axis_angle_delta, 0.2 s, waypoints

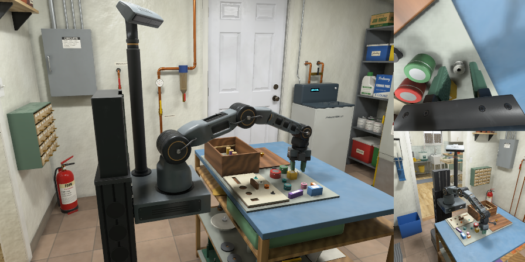R 679 69 41, 1 0 -100, 94 -34 0, 36. Base. Camera -107 -965 561, 25 93 -26, 96 -26 -1

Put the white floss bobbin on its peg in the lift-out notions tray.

position: -0.1 0.0 -1.4
base: 0.0 0.0 0.0
